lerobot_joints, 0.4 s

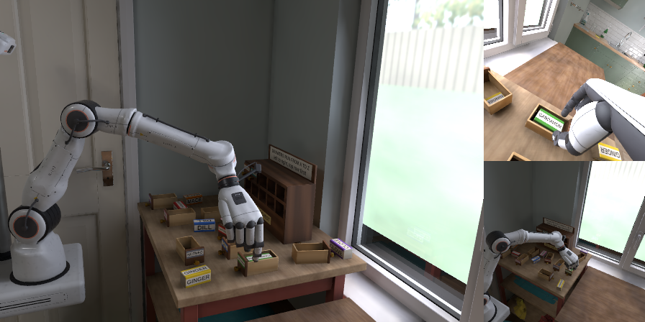R joints 21 21 89 -58 66 73, 639 -333 65, 12 0 -99, -2 -100 0, 23, tips 22 36 176, 22 96 178, 10 64 89, -14 61 79, -31 59 72. Torso joints 373. Base. Camera 188 -1279 600, 39 89 -25, 92 -39 3
{"j1.pos": 20.7, "j2.pos": 21.3, "j3.pos": 89.0, "j4.pos": -57.6, "j5.pos": 66.0, "j6.pos": 73.3, "grip.pos": 17, "thumb_x.pos": 22.4, "thumb_y.pos": 35.8, "thumb_z.pos": 176.3, "index_x.pos": 21.6, "index_y.pos": 95.9, "index_z.pos": 178.0, "middle_x.pos": 9.6, "middle_y.pos": 64.0, "middle_z.pos": 88.9, "ring_x.pos": -14.4, "ring_y.pos": 60.6, "ring_z.pos": 79.4, "little_x.pos": -31.4, "little_y.pos": 59.5, "little_z.pos": 72.2, "t1.pos": 373.2, "forward.pos": 0.0, "left.pos": 0.0, "turn_left.pos": 0.0}

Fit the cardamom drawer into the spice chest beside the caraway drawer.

{"j1.pos": 23.1, "j2.pos": 12.6, "j3.pos": 104.5, "j4.pos": -58.0, "j5.pos": 44.7, "j6.pos": 95.3, "grip.pos": 28, "thumb_x.pos": 21.4, "thumb_y.pos": 25.6, "thumb_z.pos": 176.3, "index_x.pos": 21.6, "index_y.pos": 107.1, "index_z.pos": 178.0, "middle_x.pos": 8.5, "middle_y.pos": 62.0, "middle_z.pos": 104.1, "ring_x.pos": -14.2, "ring_y.pos": 57.4, "ring_z.pos": 90.9, "little_x.pos": -30.7, "little_y.pos": 56.4, "little_z.pos": 80.7, "t1.pos": 373.1, "forward.pos": 0.0, "left.pos": 0.0, "turn_left.pos": 0.0}
